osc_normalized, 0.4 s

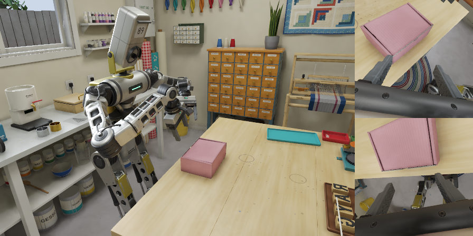R 410 -105 191, 10 37 -92, -1 -93 -37, 80. L 347 96 169, 37 -63 -68, -84 -54 5, 80. Base. Camera 813 -962 624, -41 83 -37, 90 43 -3

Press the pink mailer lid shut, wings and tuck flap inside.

[-0.016, -0.011, 0.007, 0.000, 0.000, 0.000, -0.45, 0.000, 0.000, 0.000, 0.000, 0.000, 0.000, -0.46, 0.000, 0.000, 0.000]
